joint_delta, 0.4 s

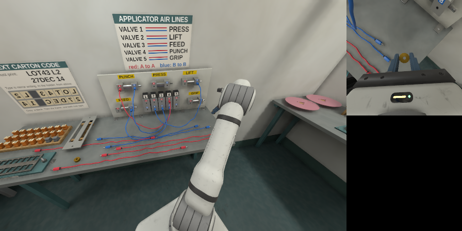R joints 61 40 72 32 71 -103, 472 -504 106, 44 26 -86, 50 -86 -1, 28. Torso joints 375. Base. Head -29 37. Camera 0 107 601, 70 -39 -60, -49 -87 0

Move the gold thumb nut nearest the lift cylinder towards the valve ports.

R477376585496524541472 B500500500
